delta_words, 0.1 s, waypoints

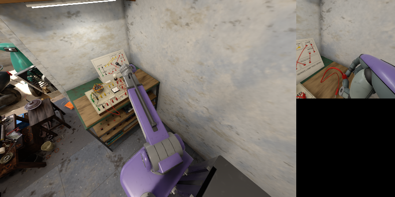R -180 546 799, -35 83 43, 59 -16 79, 0, tips 17 38 103, 19 58 104, 7 32 69, -8 28 64, -17 31 56. Base. Head -42 50. Camera 1673, 0 76 65, 100 0 0

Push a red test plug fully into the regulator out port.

R left 30 down 40 near 70 cw 19 tipleft 14t501513491i502490494m500500500r500500499l501500501 B500500500
